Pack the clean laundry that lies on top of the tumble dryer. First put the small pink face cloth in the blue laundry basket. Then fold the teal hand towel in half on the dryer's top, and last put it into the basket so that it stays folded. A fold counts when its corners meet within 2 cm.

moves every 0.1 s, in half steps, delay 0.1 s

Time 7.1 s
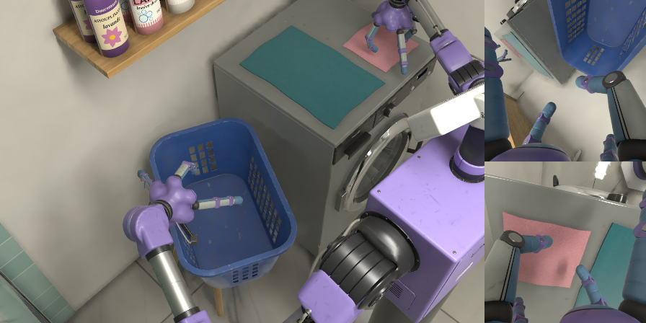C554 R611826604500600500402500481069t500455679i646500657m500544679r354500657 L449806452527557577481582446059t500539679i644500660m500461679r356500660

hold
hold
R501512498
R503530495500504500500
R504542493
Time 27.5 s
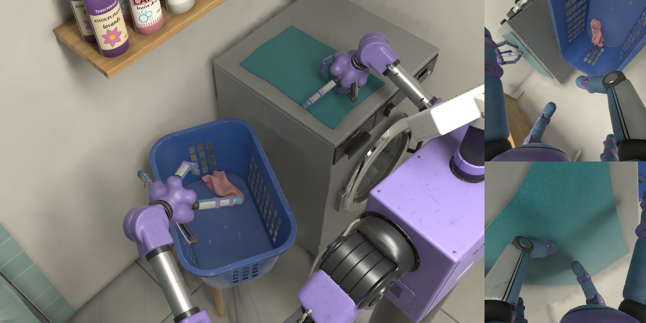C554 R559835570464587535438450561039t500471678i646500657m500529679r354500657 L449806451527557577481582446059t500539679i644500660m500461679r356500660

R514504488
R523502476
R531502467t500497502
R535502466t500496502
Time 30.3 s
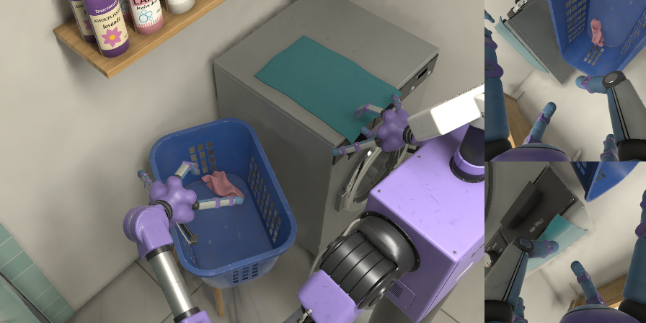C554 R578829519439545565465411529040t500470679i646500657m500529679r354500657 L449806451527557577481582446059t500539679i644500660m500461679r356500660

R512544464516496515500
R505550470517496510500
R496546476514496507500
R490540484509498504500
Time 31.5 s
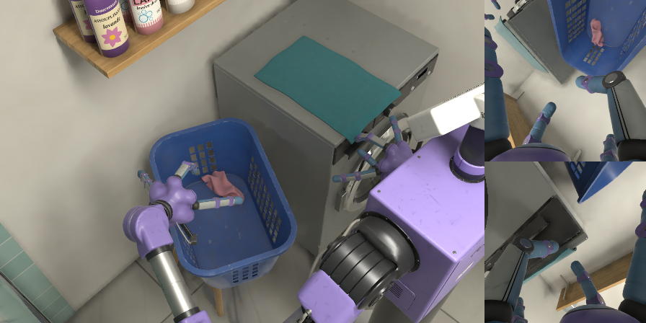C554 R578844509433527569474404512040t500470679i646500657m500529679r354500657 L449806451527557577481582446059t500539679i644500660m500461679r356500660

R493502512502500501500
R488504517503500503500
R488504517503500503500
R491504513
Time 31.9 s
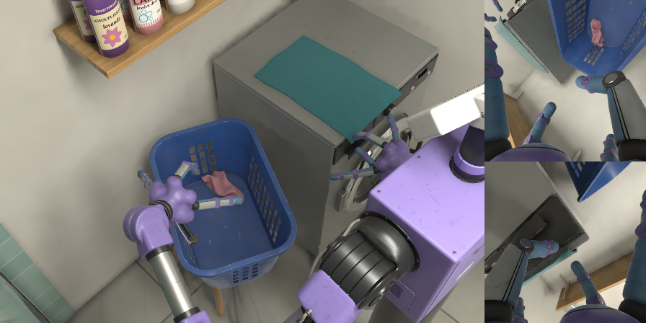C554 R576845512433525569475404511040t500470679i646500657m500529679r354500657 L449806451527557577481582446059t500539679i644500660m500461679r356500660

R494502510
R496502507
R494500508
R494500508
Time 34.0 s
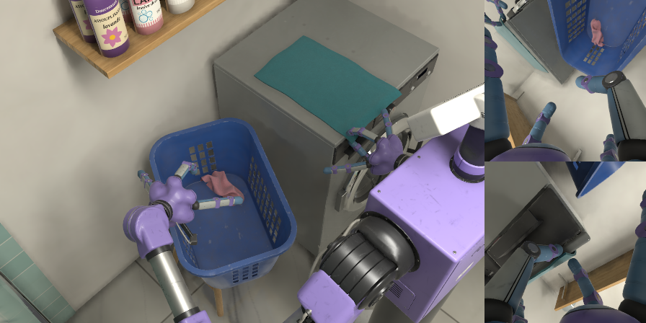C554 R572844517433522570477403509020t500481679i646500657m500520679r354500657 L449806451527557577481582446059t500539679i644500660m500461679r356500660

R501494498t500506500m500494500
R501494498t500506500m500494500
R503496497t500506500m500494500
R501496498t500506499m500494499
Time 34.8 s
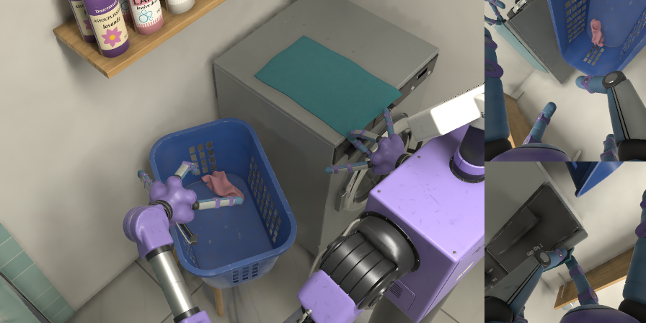C554 R572842516433522570477403508002t500491681i646500657m500512681r354500657 L449806451527557577481582446059t500539679i644500660m500461679r356500660

Rt500530481i493500506m500461471r507500506
Rt500539473i492500506m500449458r508500506
R501490504498502499500t500537475i492500506m500451460r508500506
R499480504494502500500i492500506r508500506
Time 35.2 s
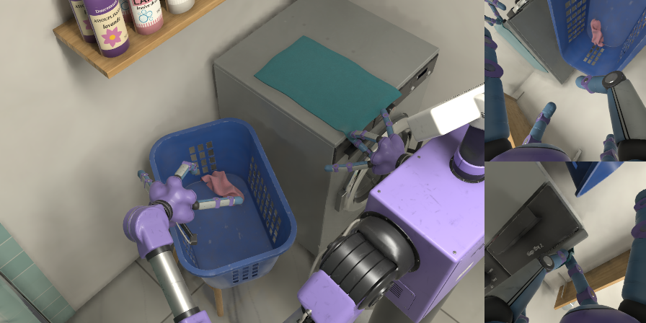C554 R572842516433522570477403509000t500495681i638500663m500509681r362500663 L449806451527557577481582446059t500539679i644500660m500461679r356500660

R497478503491502498500t500535475i492500505r508500505
R497478503491500498500i492500505r508500505
R497476503493500498500i492500505r508500505
R490462511490502494500i492500505r508500505
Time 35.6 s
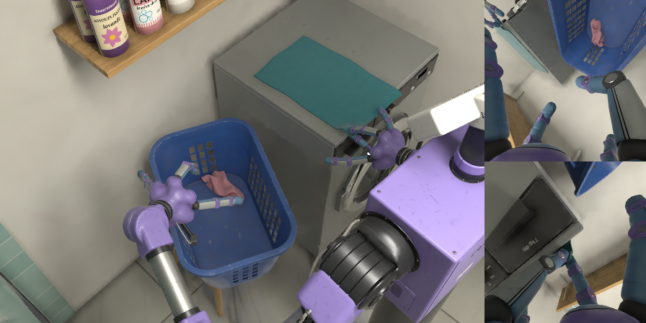C554 R572837517433527570476404514000t500495681i629500670m500509682r371500670 L449806451527557577481582446059t500539679i644500660m500461679r356500660

R478442518486502493500i491500505r508500505
R466428529483502492500i491500504r509500504
R460424539485502489500i493500504r507500503
R454424545485502489500r505500502
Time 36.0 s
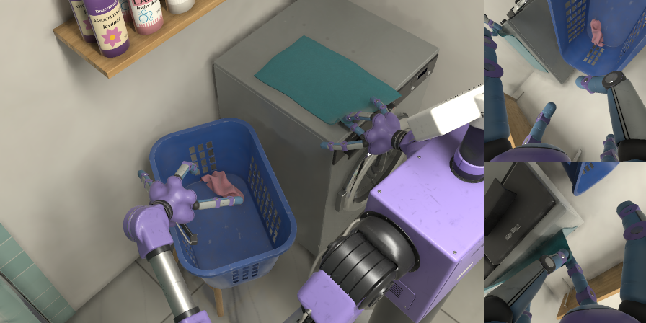C554 R567825522436537567471407524000t500495681i619500675m500509682r381500675 L449806451527557577481582446059t500539679i644500660m500461679r356500660

R449428550485500489500m500452459
R447436553484500487500
R446444555484500487500i499500500
R442456556484500487500
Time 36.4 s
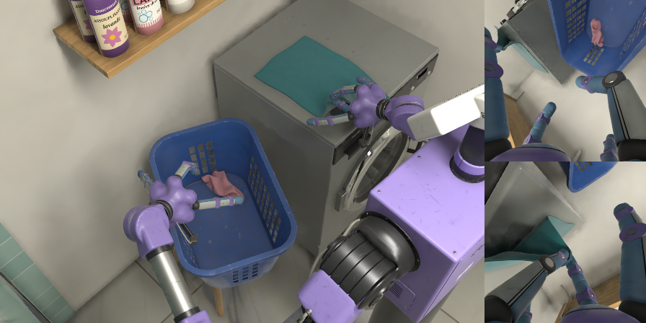C554 R557813531439547564465412532000t500496681i616500677m500509682r384500676 L449806452527557577481582446059t500539679i644500660m500461679r356500660

R440466558484500485500
R438472557482500486500
R439474559483500484500
R437480561483500484500
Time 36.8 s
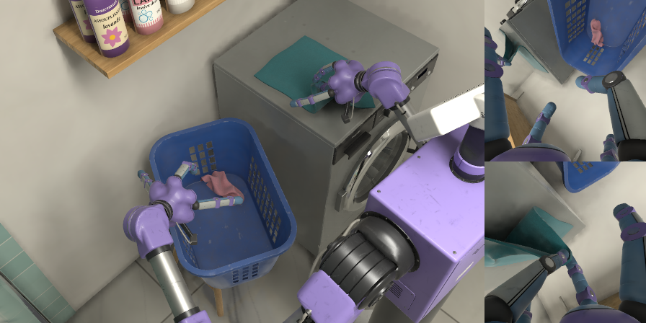C554 R545805543444560557458420542000t500496681i615500677m500509682r384500677 L449806451527557577481582446059t500539679i644500660m500461679r356500660

R431490563483500482500
R429502563481500482500
R431516561481500480500
R436528557481500482500
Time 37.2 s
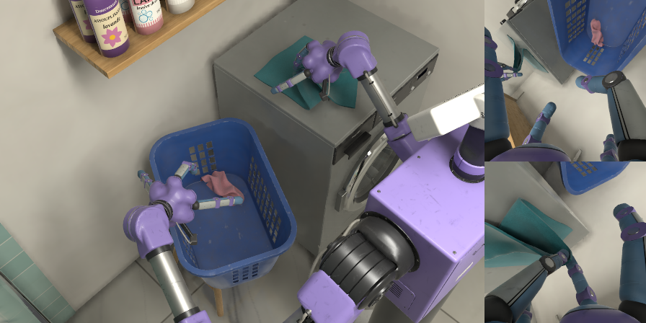C554 R529804557453575547447434552000t500496681i615500677m500510682r384500677 L449806451527557577481582446059t500539679i644500660m500461679r356500660

R439534553483500484500m500451459
R444536549486502485500
R453534543488502486500
R465528534491500490500
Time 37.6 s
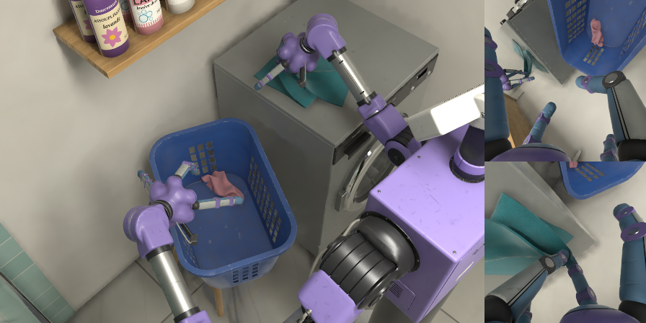C554 R516811568463585537439448560000t500496680i615500677m500510682r384500677 L449806451527557577481582446059t500539679i644500660m500461679r356500660

R484516517495500495500
R497506505
R502502500
hold
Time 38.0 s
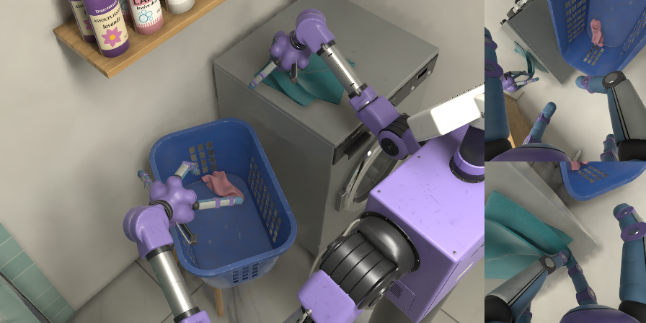C554 R513814571466588534437452561000t500497680i615500677m500510682r384500677 L449806451527557577481582446059t500539679i644500660m500461679r356500660

R500502500
hold
R500502502
hold
hold
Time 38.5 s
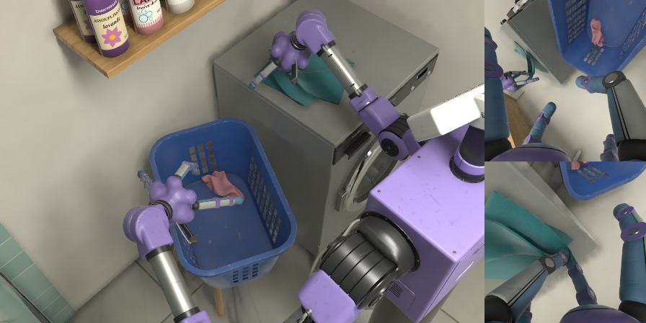C554 R513814571465588534438452561000t500497680i615500677m500510682r384500677 L449806451527557577481582446059t500539679i644500660m500461679r356500660

hold
R485508514497500497500
R472516528494500493500
R464522536494500491500
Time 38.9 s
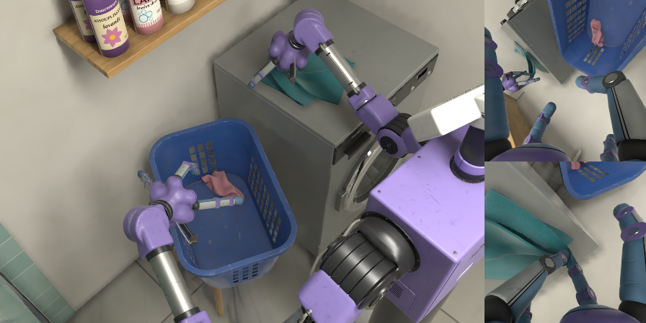C554 R511815573467588533437453562000t500497680i615500677m500510682r384500677 L449806451527557577481582446059t500539679i644500660m500461679r356500660

R464526538494500491500
R468532537494500493500
R473540534495500495500
R480546528495500495500
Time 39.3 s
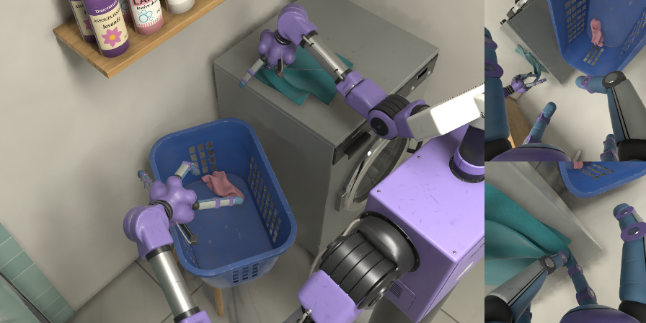C554 R504822581472592528434461564000t500497680i615500677m500510682r384500677 L449806451527557577481582446059t500539679i644500660m500461679r356500660

R484548525497500495500
R485544522497500497500
R488538519497500497500m500450458
R493522512
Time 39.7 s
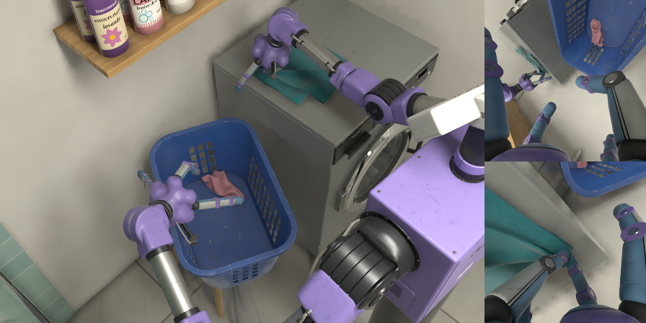C554 R501830585475594525433465565000t500497680i615500677m500510682r384500677 L449806451527557577481582446059t500539679i644500660m500461679r356500660

hold
hold
hold
R500502500m500451459
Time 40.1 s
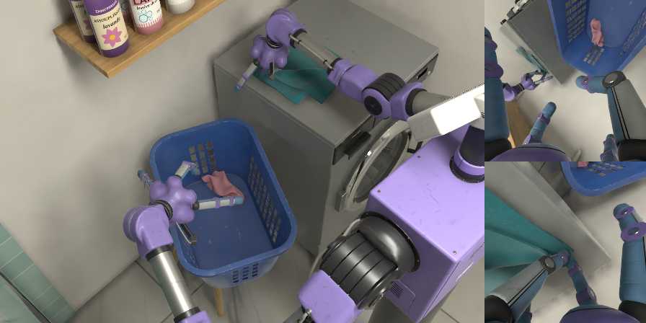C554 R500833587476594524433466566000t500497680i615500677m500510682r384500677 L449806451527557577481582446059t500539679i644500660m500461679r356500660

Rt500522484i508500496m500462471r493500497
Rt500502495i517500491m500488489r483500491
Rt500488499i528500482m500507498r477500487
Rt500486500i523500484m500507497r484500489
Rt500487499m500507498r485500489
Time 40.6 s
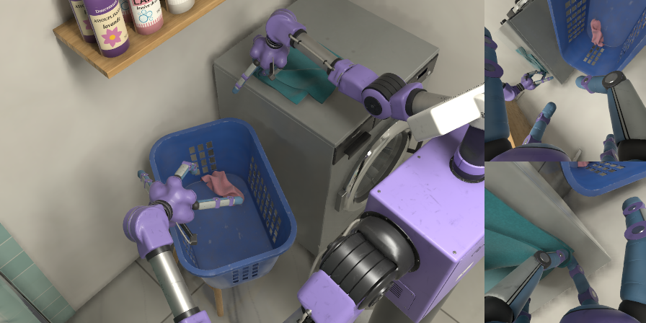C554 R500833587476594524433466566000t500494679i627500671m500511681r373500671 L449806451527557577481582446059t500539679i644500660m500461679r356500660

Rt500494500m500504499
Rt500499500
Rm500500501
Rt500502500
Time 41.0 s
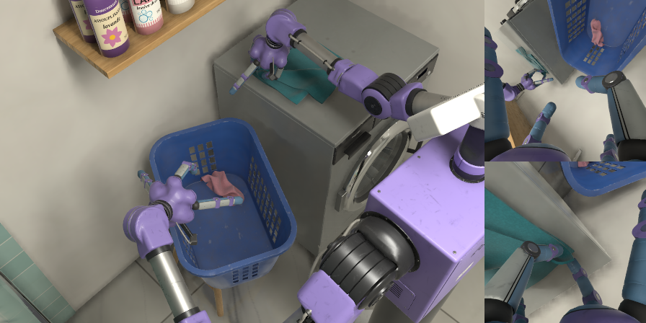C554 R500833587476594524433466566017t500481679i645500658m500518678r355500658 L449806451527557577481582446059t500539679i644500660m500461679r356500660

Rt500505497i499500501m500494497r501500501
Rt500511495i495500505m500485492r506500505
Rt500510495i493500506m500485492r507500506
Rt500496502i501500499m500505503r498500498
Rt500493504m500509505
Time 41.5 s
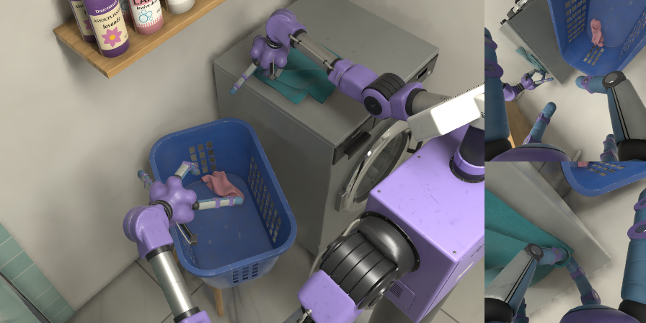C554 R500833587476594524433466566002t500489676i643500660m500510675r357500661 L449806451527557577481582446059t500539679i644500660m500461679r356500660

Rt500492504i508500493m500510505
R500498498t500497501i505500496m500504502
Rt500500499
Rt500501499m500499499
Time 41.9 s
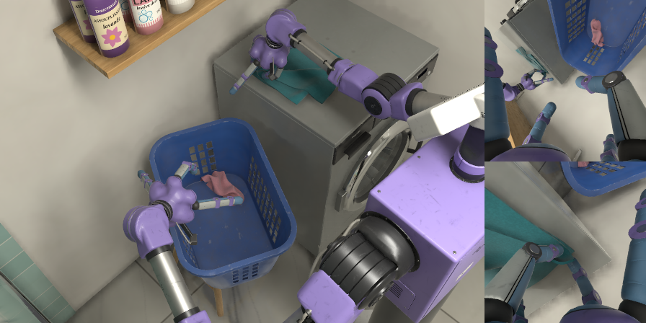C554 R500833587476594524433466566018t500481680i645500658m500518680r354500657 L449806451527557577481582446059t500539679i644500660m500461679r356500660

Rt500501500
hold
R500494500t500492500m500509500
R502476500t500488500m500512500
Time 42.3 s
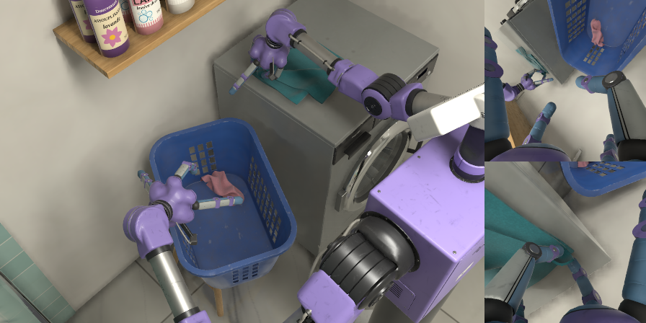C554 R500833586476594524433466566015t500482679i646500657m500517679r354500657 L449806451527557577481582446059t500539679i644500660m500461679r356500660

R508460500500500502500t500489500
R527454501502500501500
R546460503502500501500
R565470502505500503500
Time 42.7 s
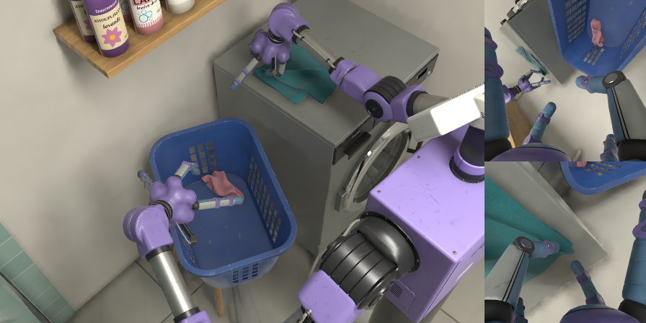C554 R501827586475594525433465565037t500471679i646500657m500528679r354500657 L449806451527557577481582446059t500539679i644500660m500461679r356500660

R577484503505498505500
R585496503505500505500
R585504501506500507500
R582512498506500507500
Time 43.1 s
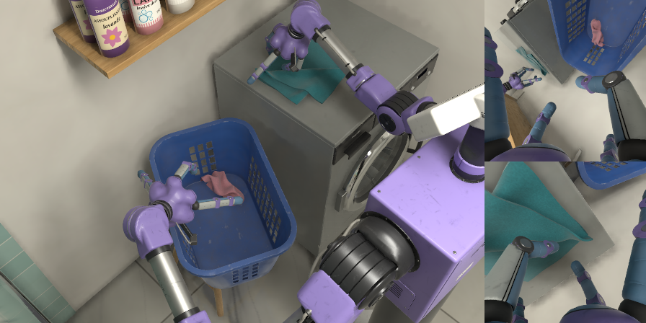C554 R518821587472591529434460564039t500470679i646500657m500529679r354500657 L449806451527557577481582446059t500539679i644500660m500461679r356500660

R576518499506500509500
R568520501506500509500
R555518498506500509500
R531510498
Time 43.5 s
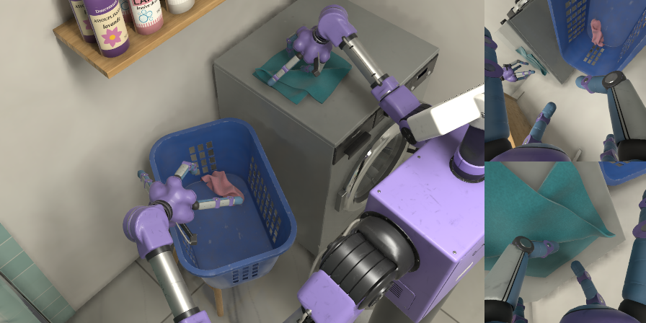C554 R534824587466588534437452561040t500470679i646500657m500529679r354500657 L449806451527557577481582446059t500539679i644500660m500461679r356500660

hold
hold
hold
R500520500
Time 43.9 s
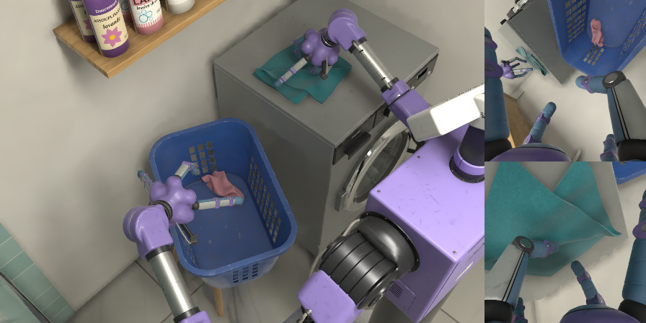C554 R537826587464587535438450560040t500470679i646500657m500529679r354500657 L449806451527557577481582446059t500539679i644500660m500461679r356500660

R500538500
R500544500
R500534502
R500520500
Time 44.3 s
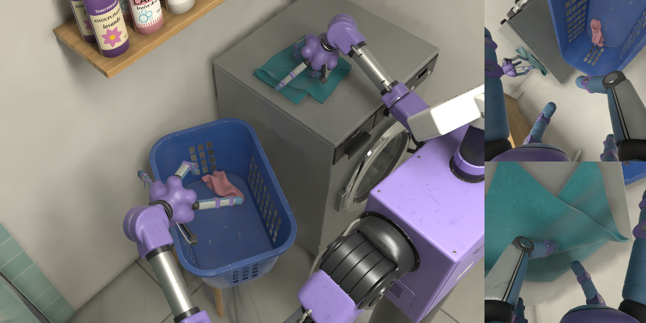C554 R538832587465587535438450561040t500470679i646500657m500529679r354500657 L449806452527557577481582446059t500539679i644500660m500461679r356500660

R503510497
R515506484
R531506469t500496502
R543504458
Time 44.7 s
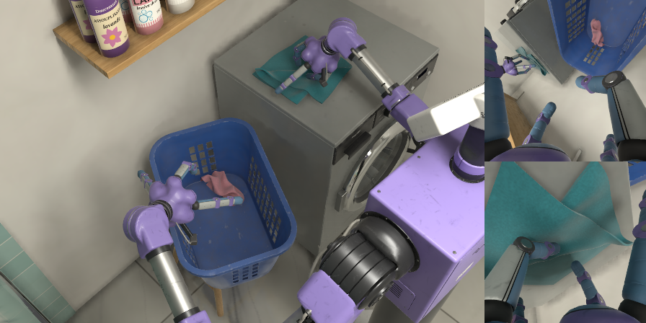C554 R538834587464587535438450561036t500474677i646500657m500529679r354500657 L449806451527557577481582446059t500539679i644500660m500461679r356500660

R546506455t500494503
R545506456t500493503
R546504455t500492503
R546504455t500491504
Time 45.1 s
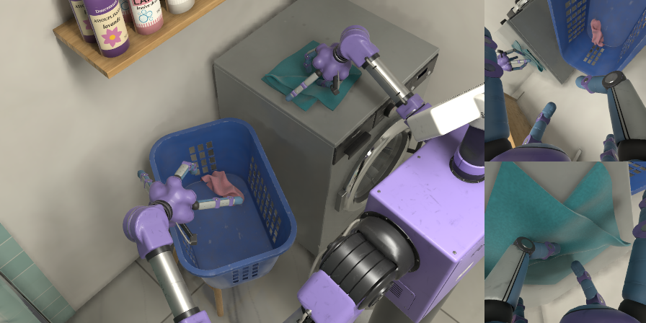C554 R546834578464586536438449560036t500474677i646500657m500529679r354500657 L449806451527557577481582446059t500539679i644500660m500461679r356500660

R546506455t500491504
R546506455t500491504
R546506453
R548508455t500491503
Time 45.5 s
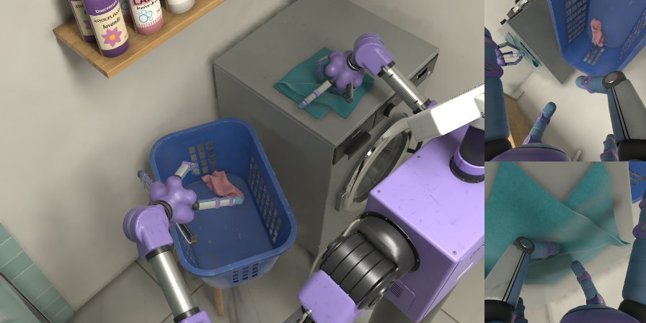C554 R557833568464586536438449560037t500472678i646500657m500529679r354500657 L449806451527557577481582446059t500539679i644500660m500461679r356500660

R546508455t500490503
R543506458t500490504
R536506464t500489504
R523508478
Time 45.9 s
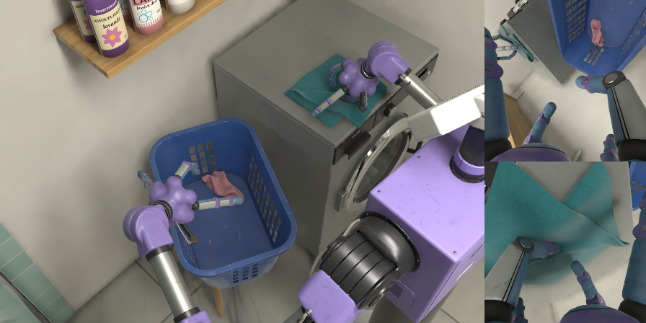C554 R566834559464586536438449560038t500472678i646500657m500529679r354500657 L449806451527557577481582446059t500539679i644500660m500461679r356500660

R510508491t500489504
hold
hold
R502484500t500488505
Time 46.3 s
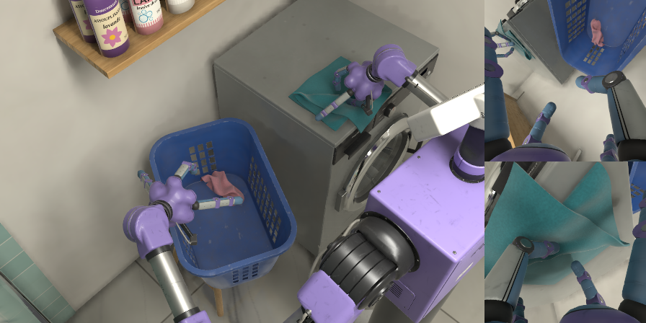C554 R569834556464586536438450560038t500472678i646500657m500529679r354500657 L449806451527557577481582446059t500539679i644500660m500461679r356500660

R502462500
R502450500
R503452497502502501500t500499500
R514468482512506507500t500507497
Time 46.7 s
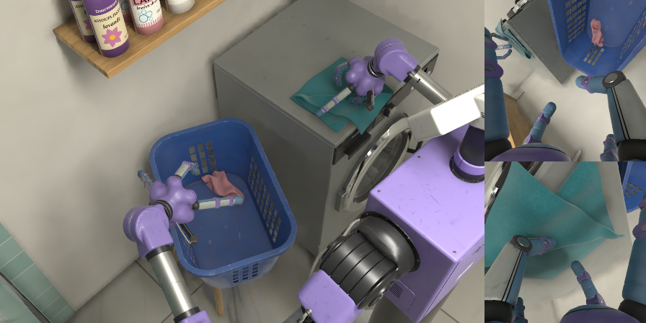C554 R569827556464587535438450561049t500461683i646500657m500529679r354500657 L449806451527557577481582446059t500539679i644500660m500461679r356500660

R523484461522510515500t500509496
R530492447529512517500t500507497
R529494445530510519500t500504499
R529496445530508519500
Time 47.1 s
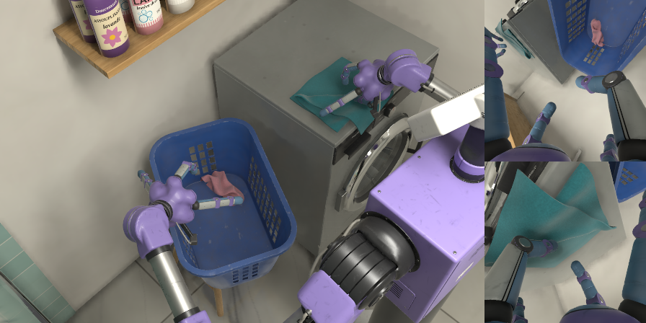C554 R574822550461578549447437557041t500469679i646500657m500529679r354500657 L449806451527557577481582446059t500539679i644500660m500461679r356500660

R531496445528506520500
R530500447527502518500
R529504449525500516500
R529508451523498517500
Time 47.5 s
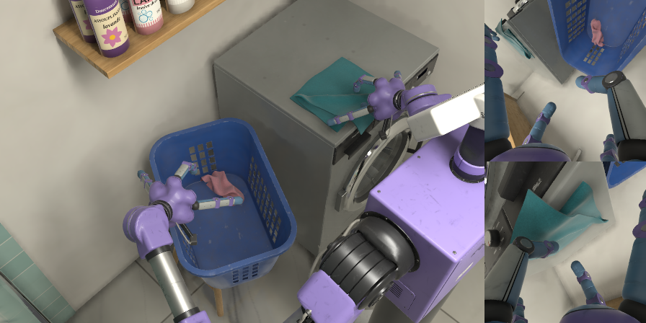C554 R580821539454560566459420544039t500470679i646500657m500529679r354500657 L449806451527557577481582446059t500539679i644500660m500461679r356500660

R528512456522496515500
R527516460520494515500
R526524465518494514500
R525532469516492513500
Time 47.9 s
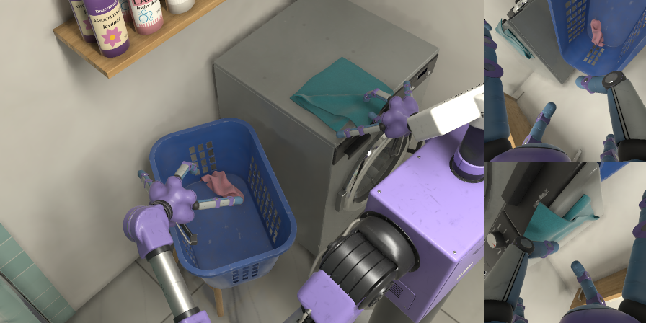C554 R585822529447543573469410530039t500471679i646500657m500529679r354500657 L449806451527557577481582446059t500539679i644500660m500461679r356500660

R523538476513490511500
R520542482513490509500
R515546488510490508500
R510550489510492506500
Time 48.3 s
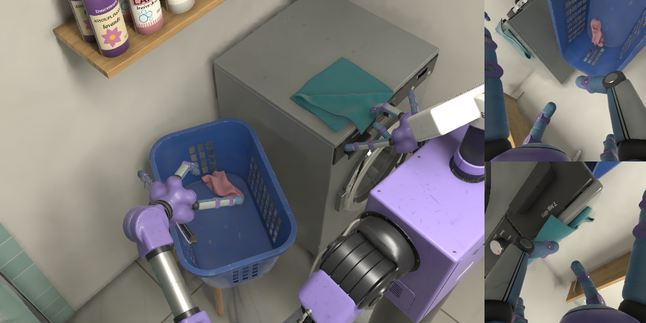C554 R589828524440532573474406520039t500470679i646500657m500529679r354500657 L449806451527557577481582446059t500539679i644500660m500461679r356500660

R505550495507492502500
R499550496506492500500
R498550499506492499500
R498538499
